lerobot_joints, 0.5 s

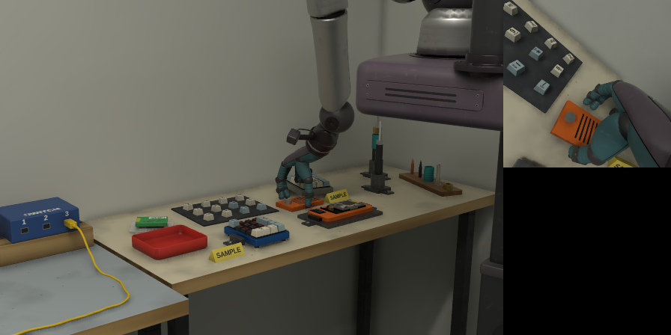R joints 18 80 -16 88 -36 -32 34, 538 -230 842, 0 0 -100, 98 -20 0, 67, tips 15 5 124, 24 88 125, 7 88 125, -10 41 65, -21 39 59. Torso joints 903. Base. Camera -442 1091 1311, 63 -74 -24, -76 -65 0
{"j1.pos": 18.0, "j2.pos": 79.9, "j3.pos": -16.1, "j4.pos": 88.4, "j5.pos": -35.8, "j6.pos": -31.7, "j7.pos": 33.9, "grip.pos": 70, "thumb_x.pos": 15.1, "thumb_y.pos": 5.2, "thumb_z.pos": 124.1, "index_x.pos": 23.9, "index_y.pos": 87.8, "index_z.pos": 125.3, "middle_x.pos": 6.7, "middle_y.pos": 87.5, "middle_z.pos": 124.9, "ring_x.pos": -10.0, "ring_y.pos": 40.7, "ring_z.pos": 65.3, "little_x.pos": -21.4, "little_y.pos": 39.2, "little_z.pos": 59.4, "t1.pos": 902.8, "forward.pos": 0.0, "left.pos": 0.0, "turn_left.pos": 0.0}

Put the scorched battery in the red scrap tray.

{"j1.pos": 18.4, "j2.pos": 74.7, "j3.pos": -15.7, "j4.pos": 92.2, "j5.pos": -38.4, "j6.pos": -30.6, "j7.pos": 34.8, "grip.pos": 70, "thumb_x.pos": 15.2, "thumb_y.pos": 5.4, "thumb_z.pos": 124.2, "index_x.pos": 23.8, "index_y.pos": 88.4, "index_z.pos": 125.3, "middle_x.pos": 6.6, "middle_y.pos": 87.7, "middle_z.pos": 125.0, "ring_x.pos": -10.0, "ring_y.pos": 40.6, "ring_z.pos": 66.4, "little_x.pos": -21.0, "little_y.pos": 39.4, "little_z.pos": 59.8, "t1.pos": 902.8, "forward.pos": 0.0, "left.pos": 0.1, "turn_left.pos": 0.0}
